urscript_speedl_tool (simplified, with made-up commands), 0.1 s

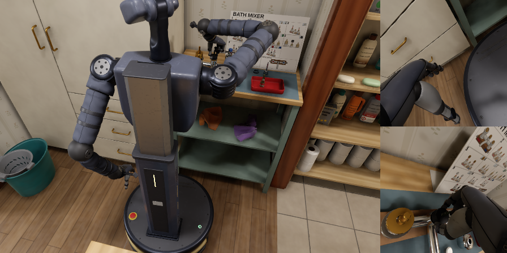R 143 701 1329, 0 100 0, 73 0 68, 17, tips 16 24 124, 15 69 125, 7 44 70, -10 40 62, -21 40 56. L -334 1264 902, 0 100 0, -16 0 -99, 96, tips 15 12 123, 21 -106 124, 4 -106 125, -13 -107 122, -28 -104 102. Base. Camera 1673, 1 68 73, 100 -1 0

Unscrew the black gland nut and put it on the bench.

right: speedl(in_tool([0.000, 0.000, 0.000, -0.02, -0.02, -1.99]), a=5)
right: rq_move(249)
right: set_thumb([0.000, 0.000, 0.000])
right: set_index([0.000, 0.000, 0.000])
right: set_middle([0.000, 0.001, -0.019])
right: set_ring([0.000, -0.001, -0.017])
right: set_little([0.000, 0.000, 0.000])
left: speedl(in_tool([0.000, 0.000, 0.000, 0.00, 0.00, 0.00]), a=5)
left: rq_move(0)
left: set_thumb([0.000, 0.000, 0.000])
left: set_index([0.000, 0.000, 0.000])
left: set_middle([0.000, 0.000, 0.000])
left: set_ring([0.000, 0.000, 0.000])
left: set_little([0.000, 0.000, 0.000])
set_base([0.000, 0.000, 0.00])
